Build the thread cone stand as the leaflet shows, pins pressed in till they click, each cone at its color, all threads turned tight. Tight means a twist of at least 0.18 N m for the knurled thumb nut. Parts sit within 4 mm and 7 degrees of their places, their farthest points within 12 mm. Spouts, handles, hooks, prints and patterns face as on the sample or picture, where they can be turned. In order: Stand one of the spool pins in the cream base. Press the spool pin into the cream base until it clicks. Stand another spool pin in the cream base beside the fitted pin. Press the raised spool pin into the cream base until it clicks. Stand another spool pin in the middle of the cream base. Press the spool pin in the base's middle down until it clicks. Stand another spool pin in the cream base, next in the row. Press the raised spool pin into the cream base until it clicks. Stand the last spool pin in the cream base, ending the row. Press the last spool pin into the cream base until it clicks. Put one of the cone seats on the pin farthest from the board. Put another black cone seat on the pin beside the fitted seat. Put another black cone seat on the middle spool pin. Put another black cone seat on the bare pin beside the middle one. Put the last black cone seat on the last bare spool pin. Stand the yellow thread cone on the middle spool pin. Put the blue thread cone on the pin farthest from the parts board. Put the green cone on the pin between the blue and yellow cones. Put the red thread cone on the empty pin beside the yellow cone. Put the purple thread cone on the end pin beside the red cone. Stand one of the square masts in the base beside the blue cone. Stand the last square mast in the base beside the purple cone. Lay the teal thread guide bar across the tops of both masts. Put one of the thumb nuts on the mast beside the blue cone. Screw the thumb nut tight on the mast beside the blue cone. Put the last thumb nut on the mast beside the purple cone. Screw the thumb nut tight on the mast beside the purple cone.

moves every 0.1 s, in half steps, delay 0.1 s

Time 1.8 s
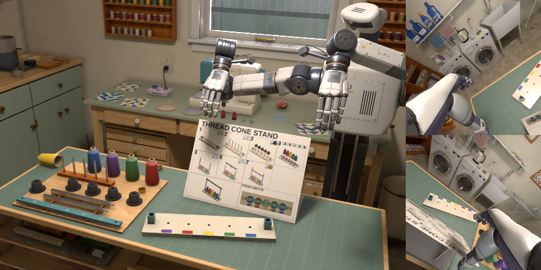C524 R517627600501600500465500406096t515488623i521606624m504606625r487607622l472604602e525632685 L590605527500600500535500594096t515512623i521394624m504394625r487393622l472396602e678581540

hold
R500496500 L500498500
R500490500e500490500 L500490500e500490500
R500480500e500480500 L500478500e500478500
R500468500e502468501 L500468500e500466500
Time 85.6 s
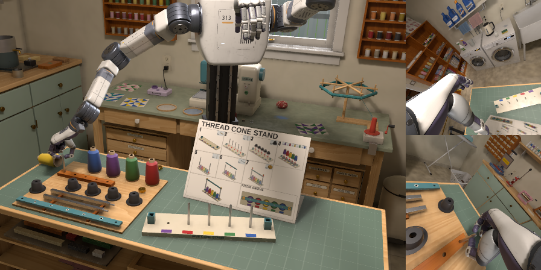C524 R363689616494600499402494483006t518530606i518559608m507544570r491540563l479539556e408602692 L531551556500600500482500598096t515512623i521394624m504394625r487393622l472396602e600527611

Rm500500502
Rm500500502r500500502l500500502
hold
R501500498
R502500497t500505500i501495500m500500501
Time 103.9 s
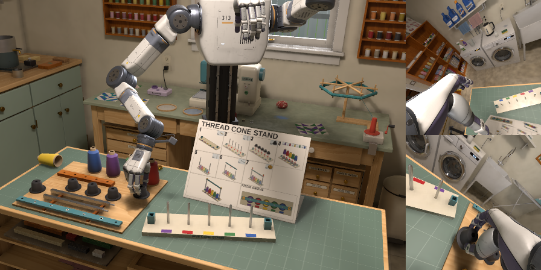C524 R451689565500600499460499408031t515523625i524569625m506568625r490540560l479540554e420619657 L531551556500600500482500598096t515512623i521394624m504394625r487393622l472396602e600527611

R597458465500478500500r500501498l500501498e533512450
R598460463501478498500t501512497e540514450
R598464466501478498500r500501498l500501499e545516448
R599466464500478500500e551514447
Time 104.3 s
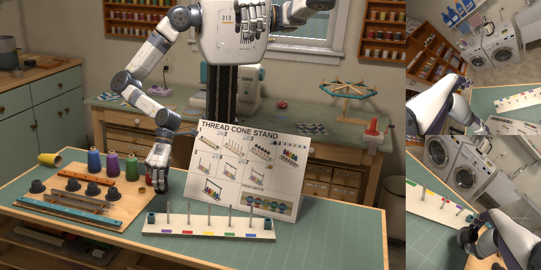C524 R472680557500600500476500403031t515523625i524570625m506568625r490541558l479541552e427622647 L531551556500600500482500598096t515512623i521394624m504394625r487393622l472396602e600527611

R599470464500480500500e554514447
R600470463500480500500i499493499r499502499l500501499
R600474463498478499500
R599476464498478499500
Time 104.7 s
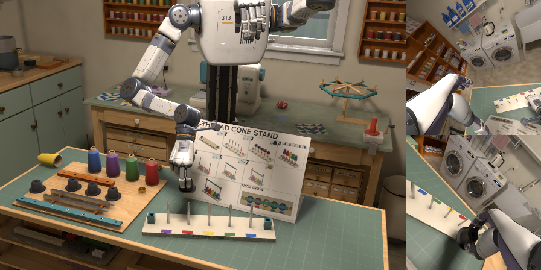C524 R493673549500600500491500400031t515523624i524570626m506569625r490542556l478542551e439625635 L531551556500600500482500598096t515512623i521394624m504394625r487393622l472396602e600527611

R601478465501478498500
R604480465501478498500
R603486462500476500500t501513497i499492498m500494498
R603494462498476499500t501514497i499491498
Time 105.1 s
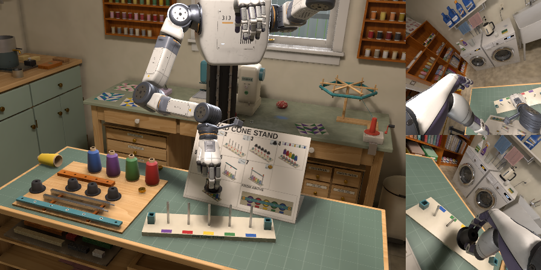C524 R515669541500600501508501400031t515523624i524570626m506568625r490543556l478542551e453625624 L531551556500600500482500598096t515512623i521394624m504394625r487393622l472396602e600527611

R602500464498476499500
R589512469500478500500
R571524475500480500500e557480470
R547530483498484499500
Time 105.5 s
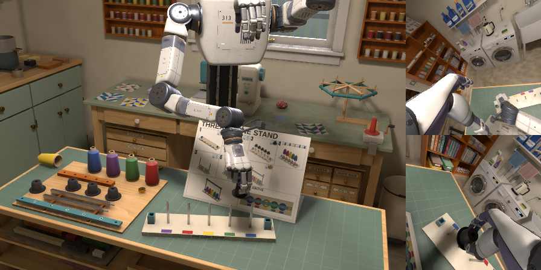C524 R537669533500600501525501403031t515523624i524569626m506568625r490543556l478542551e470622614 L531551556500600500482500598096t515512623i521394624m504394625r487393622l472396602e600527611

R523530491498490499500
R506524499
R500512500498498499500
hold
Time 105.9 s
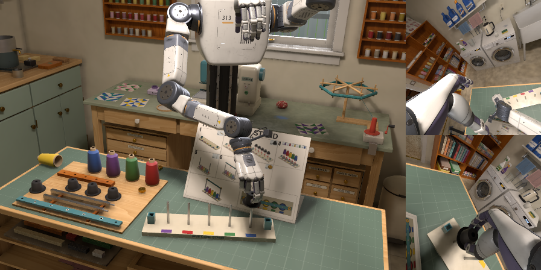C524 R543675531500600500533500406031t515523624i524569626m506568625r490543556l478542551e476620612 L531551556500600500482500598096t515512623i521394624m504394625r487393622l472396602e600527611

R500500500
hold
hold
R500502500500500496500
R500506500501500491500
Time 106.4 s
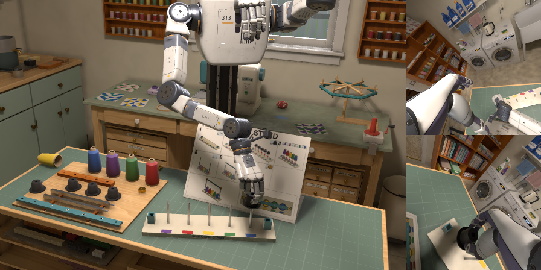C524 R543675531500600500534500406031t515523624i524569626m506568625r490543556l478542551e476620612 L531551556500600500482500598096t515512623i521394624m504394625r487393622l472396602e600527611

R498512499
R500518500
R502530501
R502544501
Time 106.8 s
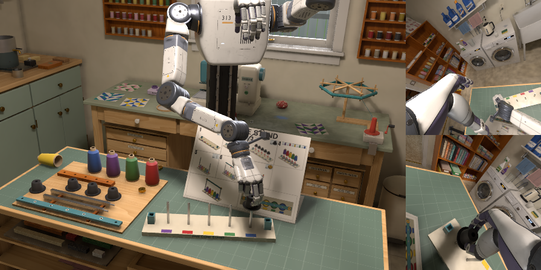C524 R543678531504600500534499406031t515523624i524569626m506568625r490543556l478542551e476621613 L531551556500600500482500598096t515512623i521394624m504394625r487393622l472396602e600527611

R500560500
R498568499
R500560500
R500544500
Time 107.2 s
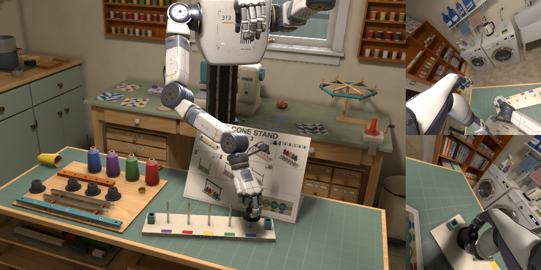C524 R544690531504600500534499406031t515523624i524569626m506568625r490543556l478542551e480622614 L531551556500600500482500598096t515512623i521394624m504394625r487393622l472396602e600527611

R500532500
R500522500t503514497
R500510500
hold
